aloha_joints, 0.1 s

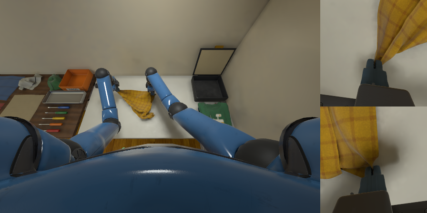R joints -28 41 51 1 -94 -50, 591 62 59, -3 1 -100, 98 -20 -3, 2. L joints 15 24 87 4 -99 -95, 600 343 97, 21 -1 -98, -96 -16 -21, 2. Torso joints 670. Base. Head 0 63. Camera 94 1 796, 45 0 -89, 0 -100 0
[0.266, 0.415, 1.522, 0.066, -1.735, -1.656, 0.02, -0.488, 0.718, 0.898, 0.024, -1.632, -0.880, 0.02, 0.670, 0.000, 0.000, 0.000, 0.003, 1.098]

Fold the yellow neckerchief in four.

[0.259, 0.413, 1.560, 0.066, -1.753, -1.674, 0.04, -0.485, 0.663, 1.052, -0.012, -1.682, -0.921, 0.00, 0.670, 0.000, 0.000, 0.000, 0.003, 1.098]
